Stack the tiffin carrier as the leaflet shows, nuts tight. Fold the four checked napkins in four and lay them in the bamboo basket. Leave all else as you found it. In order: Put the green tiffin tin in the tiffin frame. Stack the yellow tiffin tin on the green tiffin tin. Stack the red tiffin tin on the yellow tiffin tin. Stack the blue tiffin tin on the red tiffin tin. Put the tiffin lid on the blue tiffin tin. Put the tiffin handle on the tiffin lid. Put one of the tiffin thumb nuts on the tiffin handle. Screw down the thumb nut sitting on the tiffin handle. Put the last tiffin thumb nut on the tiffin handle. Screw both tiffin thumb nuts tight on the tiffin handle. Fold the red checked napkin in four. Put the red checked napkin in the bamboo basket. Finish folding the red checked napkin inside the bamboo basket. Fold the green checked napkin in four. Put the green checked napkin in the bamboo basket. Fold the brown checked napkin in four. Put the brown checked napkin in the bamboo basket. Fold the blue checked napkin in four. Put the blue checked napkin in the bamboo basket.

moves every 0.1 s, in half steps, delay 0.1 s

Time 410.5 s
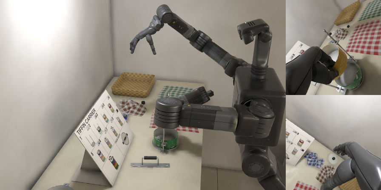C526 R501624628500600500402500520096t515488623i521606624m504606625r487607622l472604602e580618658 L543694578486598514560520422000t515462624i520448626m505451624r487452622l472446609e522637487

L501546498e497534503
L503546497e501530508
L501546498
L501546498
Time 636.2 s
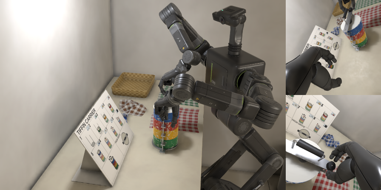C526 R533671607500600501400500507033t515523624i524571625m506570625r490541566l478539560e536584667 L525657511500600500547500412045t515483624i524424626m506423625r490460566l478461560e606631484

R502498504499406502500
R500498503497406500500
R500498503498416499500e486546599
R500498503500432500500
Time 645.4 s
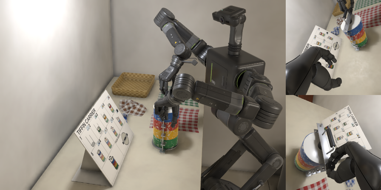C526 R533671607500600500422500438019t515527624i524561626m506562625r490541564l479540557e532595694 L525657511500600500547500412045t515483624i524423626m506423625r490460566l478461560e606631484

R500500503500526500500t500507498i499495498m500496498r500500497l500500498
R500500503500542500500t501508498m500495498l500500498e508470449
R500500503500554500500t501510498i499494498m500494498r500500497l500501498
R502498504500562500500r500500497l501501498
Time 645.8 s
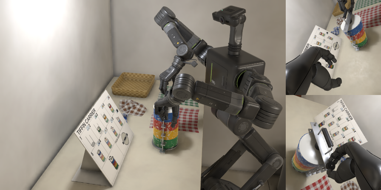C526 R533672607500600500409500459018t515528624i523561625m506561625r490540561l479540555e533590685 L525657511500600500547500412045t515483624i524423626m506423625r490460566l478461560e606631484

R503498503500564500500l500501498
R502500501500564500500t501510497r500501497l500501498e516470423
R502500501500564500500t501511497m499494497l500500498
R503500503500564500500t502512497i499494498m499493497l500501498
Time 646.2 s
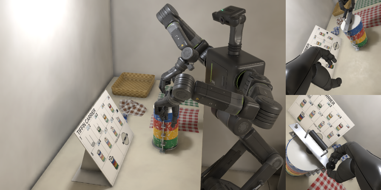C526 R533672607500600500400500501018t514528624i523560625m506562625r491541557l479541552e535585671 L525657511500600500547500412045t515483624i524424626m506423625r490460566l478461560e606631484

R503500503500564500500r499501499
R500498503500562500500
R500498503500562500500r499501499
R502498501500562500500
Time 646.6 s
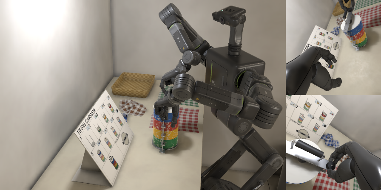C526 R533671607500600500410500543018t514528624i523560625m506562625r490542556l478542551e537583661 L525657511500600500547500412045t515483624i524424626m506423625r490460566l478461560e606631484

R502500501500564500500t502507498i500497499m500496498r500501499e511498452
R502500501500564500500m500495498
R502498501500562500500t502509498i499496499
R502498501500562500500t502510498i499495499m500493498
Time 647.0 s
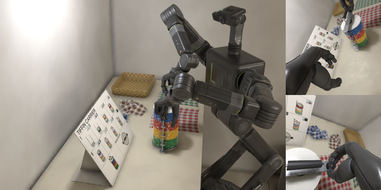C526 R534672607500600500436500577018t514528624i524561625m506562625r490543556l478542551e539583653 L525657511500600500547500412045t515483624i524424626m506423625r490460566l478461560e606631484

R499498502500560500500t503511497i499494498m500493497
R499500502500552500500m500492497
R499500502500538500500
R500498500499520502500
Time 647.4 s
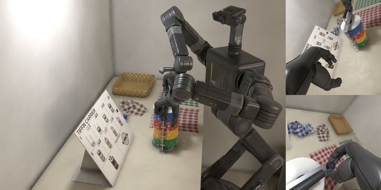C526 R533672607500600501467499594018t514528624i524560625m506562625r490543556l478542551e538585649 L525657511500600500547500412045t515483624i524424626m506423625r490460566l478461560e606631484

hold
hold
R500498503498500499500t502507498i499497499m499495498
hold
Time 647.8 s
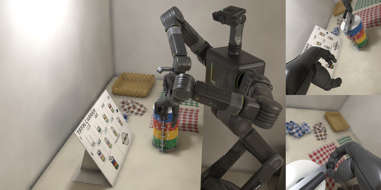C526 R533672607499600500470500595018t515528624i524560625m506561625r490543556l478542551e538585649 L525657511500600500547500412045t515483624i524424626m506423625r490460566l478461560e606631484

hold
Rt501504499i500498499m500498499
Rt500501500i501500500m501500500
Rt500499500i500501500m501501500
Rt500499500i500502500m500502500
Rt500498500i500502500m500502500
Rt500497500i500503500m500503500
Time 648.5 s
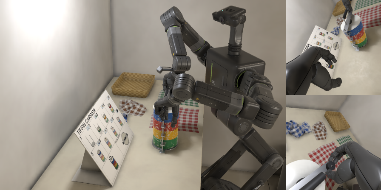C526 R533672607500600500470500595023t515525624i524563625m506564625r490543556l478542551e538585649 L525657511500600500547500412045t515483624i524424626m506423625r490460566l478461560e606631484

Rt500496500i500507500m500506500r500499504l500499503
Rt500498500m500506500
Ri500505500r500498507l501498506
Rl500499503
Rr500500504l500500503
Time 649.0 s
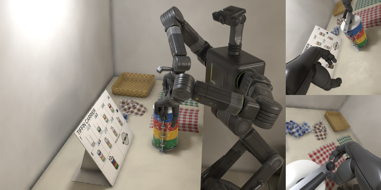C526 R533671607500600500470500595032t514523624i524569625m506570625r490541561l478540555e538585649 L525657511500600500547500412045t515483624i524424626m506423625r490460566l478461560e606631484

R500500500r500500502l500500502e506496492
R501500498500490500500r500500502
R501498498500474500500
R503498503500450500500r500500502l500500501
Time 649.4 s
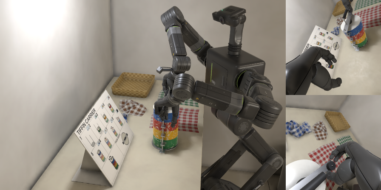C526 R533672606500600500466500594032t514523624i524570625m506570625r490541565l478540558e539584648 L525657511500600500547500412045t515483624i524424626m506423625r490460566l478461560e606631484

R502498504500426500500
R502498504500412500500
R502498504500406500500l501499501
R500498503499404502500
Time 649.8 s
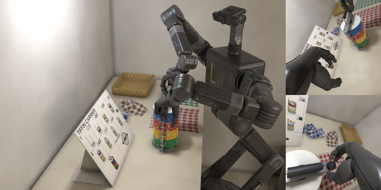C526 R533672606500600500425500566032t514523624i524570625m506570625r490541566l478540559e538583656 L525657511500600500547500412045t515483624i524424626m506423625r490460566l478461560e606631484

R500498503499404502500e490500569
R500498503500404500500
R503498503500406500500
R503498503498406499500e480532600
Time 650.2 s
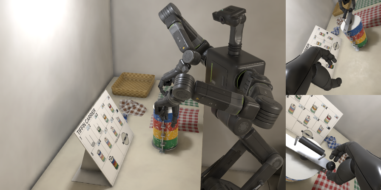C526 R533672606500600501400500507032t514523624i524570625m506570625r490541566l479539559e535585671 L525657511500600500547500412045t515483624i524424626m506423625r490460566l478461560e606631484

R500498503498406499500
R500498503500414500500
R500498503499432502500
R500498503499456502500
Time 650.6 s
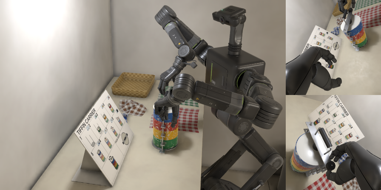C526 R533672606500600500414500449032t514523624i524570625m506570625r490541566l479539559e532593690 L525657511500600500547500412045t515483624i524424626m506423625r490460566l478461560e606631484

R500498503500480500500e501510524
R502498501500494500500
R502498501
hold
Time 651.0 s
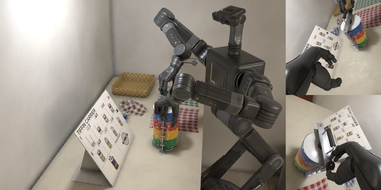C526 R533672606500600500422500438032t514523624i524570625m506570625r490541566l479539559e532595693 L525657510500600500547500412045t515483624i524424626m506423625r490460566l478461560e606631484

Rt501501500i499498500m500498500
Rt501504500i499496500m500496500
hold
Ri500496500m500496500
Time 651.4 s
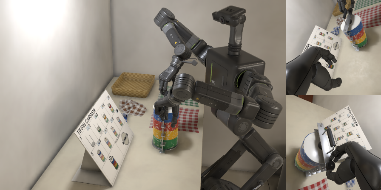C526 R533672606500600500422500438026t515525624i523567625m506567625r490541566l479539559e532595693 L525657511500600500547500412045t515483624i524423626m506423625r490460566l478461560e606631484

Rt500503500i500496500m500496500
Rm500496500
Rt500503500i500496500m500496500
Rt500498500i500496500m500496500
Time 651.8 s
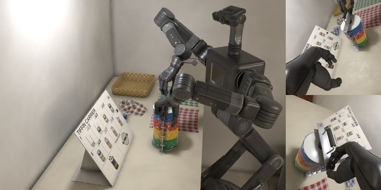C526 R533672606500600500422500438021t515526624i524562626m506562625r490541566l479539559e532595693 L525657511500600500547500412045t515483624i524424626m506423625r490460566l478461560e606631484

Ri500501500m500496500
Rt500503500i500499500m500499500
Rt500510498i499497498m500498498r500500498l500500498
Rt501514497i499494498m500496497r500500497
R502498504500502500500t501509498i499496499m500496498l501500497
R500498503500512500500t501509498i500495499m500495498r500500497
R502498501500524500500r500500497l501501497
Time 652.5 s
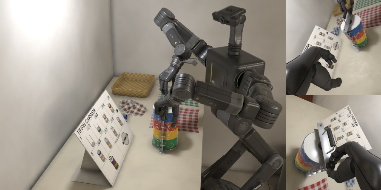C526 R533672606500600500421500439018t515529624i523563625m507561625r490541564l479539557e532594692 L525657511500600500547500412045t515483624i524424626m506423625r490460566l478461560e606631484

R502498501500542500500
R502498501500556500500r500500497l500500498e509464435
R502498501500562500500l500500498
R502498501500564500500
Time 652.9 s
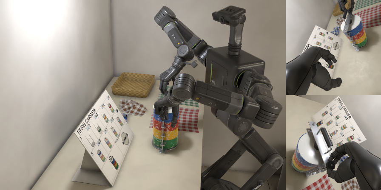C526 R533672606500600500407500464018t514528624i524562625m507561625r490540560l479540554e533589681 L525657511500600500547500412045t515483624i524423626m506423625r490460566l478461560e606631484

R502498501500564500500t502510498i499495499r500501497l500501498
R500498503500564500500t503512497i499494498m499494498e518474427
R500498503500564500500t503514497i498493498m499493498
R500498503500564500500r500501498l500501499
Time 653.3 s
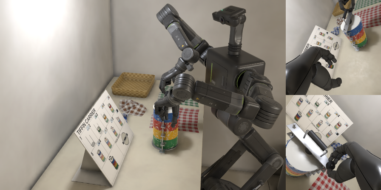C526 R533672606500600500400500507018t514528624i524561625m506561625r490541557l479541552e536584668 L525657511500600500547500412045t515483624i524424626m506423625r490460566l478461560e606631484

R500498503500564500500
R500498503500562500500r499501499
R500498503502562501500
R500500503500564500500
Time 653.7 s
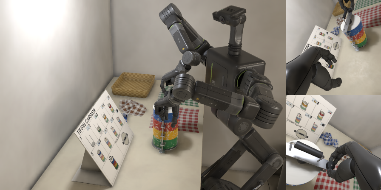C526 R533672606500600500412500547017t515529624i523562625m506561625r490542556l478541551e538583658 L525657511500600500547500412045t515483624i524424626m506423625r490460566l478461560e606631484

R500500503500564500500
R500498503500564500500e509502464
R500498503500564500500
R502498501500562500500
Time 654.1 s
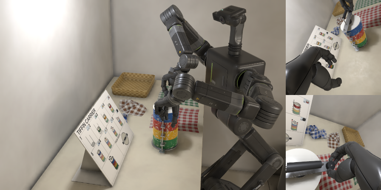C526 R533672606500600500440500580017t515528624i523562625m506561625r490542556l478541551e539584651 L525657511500600500547500412045t515483624i524423626m506423625r490460566l478461560e606631484

R502498501500550500500
R500498503500538500500
R500498503500520500500
R500498503500508500500
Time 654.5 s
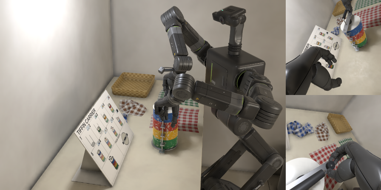C526 R533672606500600500469500595017t515529624i523562625m506561625r490542556l478541551e538585648 L525657511500600500547500412045t515483624i524423626m506423625r490460566l478461560e606631484

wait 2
Rt502507498i500497499m500497499
Rt500501500i500500501m500499500
Rt500499500i500501500m500501500
Rt500498500i500502500m500502500
Rt500498500i500502500m500503500
Rt500498500i500503500m500503500
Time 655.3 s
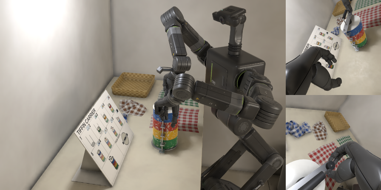C526 R533671606500600500470500595022t514526625i523564626m506563625r490542556l478541551e538585648 L525657511500600500547500412045t515483624i524424626m506423625r490460566l478461560e606631484

Rt500496500i500505500m500506500r500500503l500500502
Rt501498500r500499504l500499503
Rm500504500r501497504l501498506
Rt501501500r500499505l501498505
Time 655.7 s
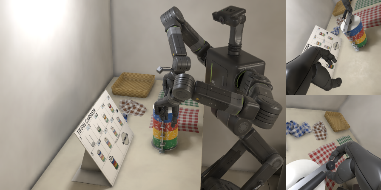C526 R533671606500600500470500595030t515523625i523569626m506569625r490541560l478540554e538585648 L525657511500600500547500412045t515483624i524424626m506423625r490460566l478461560e606631484

Rt500501500l500500503
Rr500501503l500500502
Rr500500502l500500502
Rr500500502
Rr500500502
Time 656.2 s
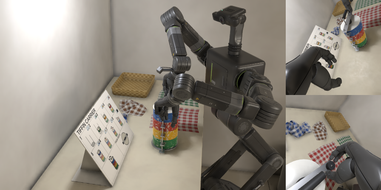C526 R533671606500600500470500595030t515524625i523569626m506569626r490541565l478539559e538585648 L525657511500600500547500412045t515483624i524424626m506423625r490460566l478461560e606631484

R502496504t500498500i500502500m500502500
R502474504t500495500i500505500m500505500
R500450503
R500436503500494500500
R498438509500488500500
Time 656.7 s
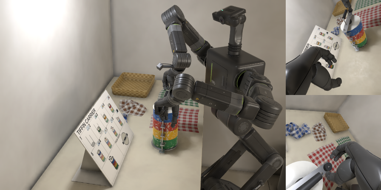C526 R533664606500600500469500595039t515520625i523574626m506574626r490541566l478539559e540582651 L525657511500600500547500412045t515483624i524424626m506423625r490460566l478461560e606631484

R487452525500476500500
R473466543500466500500
R455476564500460500500e497492586
R445480579500460500500
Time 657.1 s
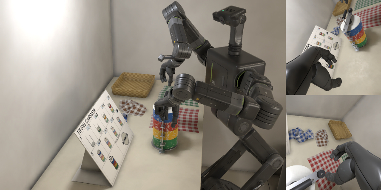C526 R528657613500600500450500587039t515519625i524574626m506574626r490541566l478539559e541580663 L525657510500600500547500412045t515483624i524424626m506423625r490460566l478461560e606631484

R441486588500460500500
R442490590500460500500
R445492587499460502500
R451496582500460503500
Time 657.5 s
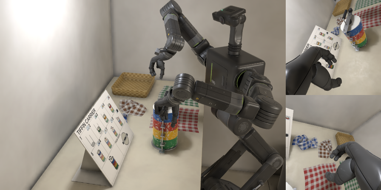C526 R516654630500600500429501570039t515519625i524574626m506574626r490541566l478539559e539584687 L525657511500600500547500412045t515483624i524424626m506423625r490460566l478461560e606631484

R456502575502460501500e511540610
R460508574502460501500e516546606
R462512572500460500500
R465518572500460500500e515580608
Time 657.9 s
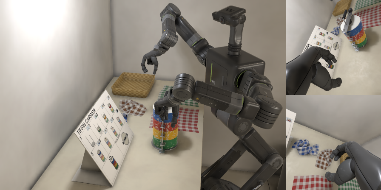C526 R508656644500600500412500548039t515519625i524574626m506574626r490541566l478539559e542593709 L525657511500600500547500412045t515483624i524424626m506423625r490460566l478461560e606631484

R463524573500460500500e516600606
R463528573502460501500e526604601
R463532573500460503500e533614592
R465534572499460502500e544612582
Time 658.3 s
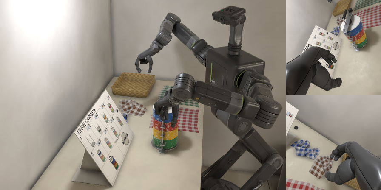C526 R501661658500600500403500523039t515519625i524574626m506574626r490541566l478539559e547613729 L525657511500600500547500412045t515483624i524424626m506423625r490460566l478461560e606631484

R463536571500460500500
R464534569502460501500
R463536568502460501500
R462538565500462500500
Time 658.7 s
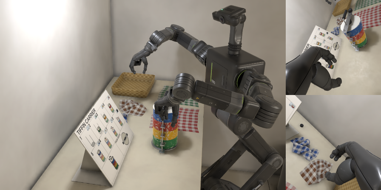C526 R493669672500600500400500496039t515519625i524574626m506574626r490541566l478539559e557632741 L525657511500600500547500412045t515483624i524423626m506423625r490460566l478461560e606631484

R461540564500466500500
R460542565500470500500
R461544564500472503500
R459548562500472503500
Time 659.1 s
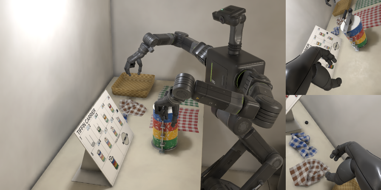C526 R485677684500600500403500475039t515519625i524574626m506574626r490541566l478539559e564642745 L525657511500600500547500412045t515483624i524424626m506423625r490460566l478461560e606631484

R461552561502472501500
R458554561500472500500
R458558561500474500500
R458564561502474501500
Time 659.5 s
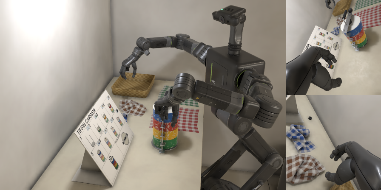C526 R477688696501600500410500457039t515519625i524574626m506574626r490541566l478539559e566644745 L525657511500600500547500412045t515483624i524424626m506423625r490460566l478461560e606631484

R458566558502474501500
R458568558500472503500
R458570558500472503500e460486483
R459570554502474501500
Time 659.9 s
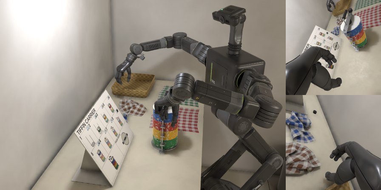C526 R468702708500600500419500441039t515519625i524574626m506574626r490541566l478539559e560641743 L525657511500600500547500412045t515483624i524424626m506423625r490460566l478461560e606631484

R466558542502478501500
R476540529500484503500
R487522515e480510489 Le501500498
hold
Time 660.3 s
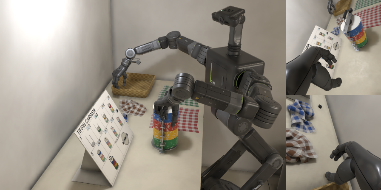C526 R463712715500600500426500433039t515519625i524574626m506574626r490541566l478539559e552640739 L525657511500600500547500412045t515483624i524424626m506423625r490460566l478461560e606632484

hold
R503494500500500500500
hold
hold
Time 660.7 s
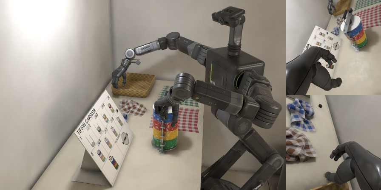C526 R463712715500600500426500433039t515519625i524574626m506574626r490541566l478539559e552641739 L525656511500600500547500412045t515483624i524424626m506423625r490460566l478461560e606632484

B500500504
B500500515
B500500532
B500500548
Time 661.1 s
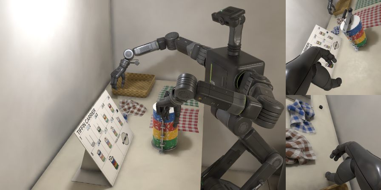C526 R459712709500600500429500430040t515519625i524574626m506574626r490541566l478539559e547641736 L530657508500600500551500414045t515483624i524423626m506423625r490460566l478461560e612632483

B500500560
B500500567
B500500571
B500500570
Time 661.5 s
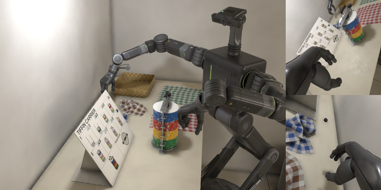C526 R444712677500600500444500417040t515519625i524574626m506574626r490541566l478539559e526641721 L552657493500600500566500425045t515483624i524423626m506423625r490460566l478461560e637632485

R503498500 B500500565
B500500556
B500500542
B500500525
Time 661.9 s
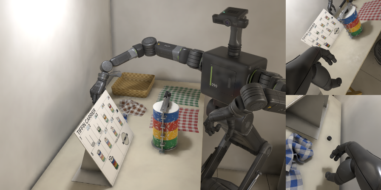C526 R437712648500600500458500409040t515519625i524574626m506574626r490541566l478539559e510641705 L573657484500600500578500437045t515483624i524424626m506423625r490460566l478461560e659632491

hold
hold
hold
hold
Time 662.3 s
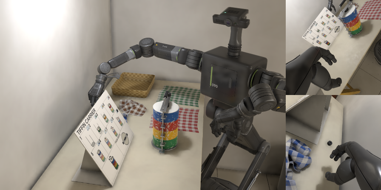C526 R436712645500600500460500409040t515519625i524574626m506574626r490541566l478539559e508641703 L576657484500600500579500438045t515483624i524423626m506423625r490460566l478461560e661632491

hold
R497498487t500499500i500501500m500501500
R489502476
R482506459500498500500
R478510451i500501500e471508453
